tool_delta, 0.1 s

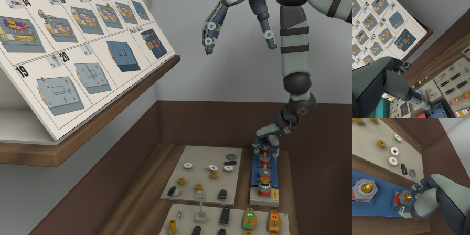R 239 473 918, 1 100 0, -71 1 71, 24, tips 13 14 104, 12 65 105, 5 37 62, -9 33 55. L 98 87 558, 0 100 0, 100 0 -9, 81, tips 13 10 103, 18 -89 104, 3 -89 105, -11 -90 102. Base. Camera 1320, -2 34 94, 100 6 0

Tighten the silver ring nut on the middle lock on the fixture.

R500500500500500472499t500500500i500500500m500500499r500501500 L500500500500500500500 B500500500
